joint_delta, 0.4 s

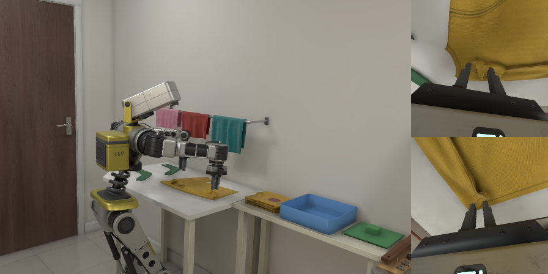R joints 83 19 -95 75 89 -86 -36, 487 -77 58, -10 -2 -99, 99 3 -10, 16. L joints 78 48 -82 94 85 -93 41, 461 236 98, -8 0 -100, -8 -100 1, 38. Torso joints 396. Base. Camera -672 -1644 649, 56 81 -16, 83 -56 4

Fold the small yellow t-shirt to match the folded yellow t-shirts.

R496514495559471525535500 L505521475551492524356495 B500500500
